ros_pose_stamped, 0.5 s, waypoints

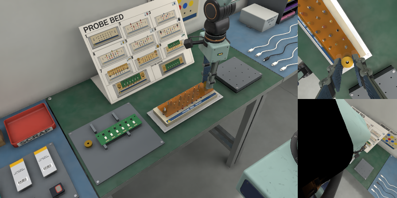R 468 -89 77, 0 -1 -100, 96 -27 0, 25. Base. Camera -8 411 690, 61 -32 -72, -51 -86 -5
pose: {position: {x: 0.4678, y: -0.0890, z: 0.0768}, orientation: {x: 0.796, y: 0.605, z: -0.002, w: 0.002}}
gripper: {position: 0.0246}
base: {forward: 0.0000, left: 0.0000, turn_left: 0.000}

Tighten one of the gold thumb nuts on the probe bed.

pose: {position: {x: 0.4686, y: -0.0887, z: 0.0757}, orientation: {x: 0.996, y: 0.094, z: -0.001, w: 0.000}}
gripper: {position: 0.0168}
base: {forward: -0.0001, left: 0.0000, turn_left: 0.000}
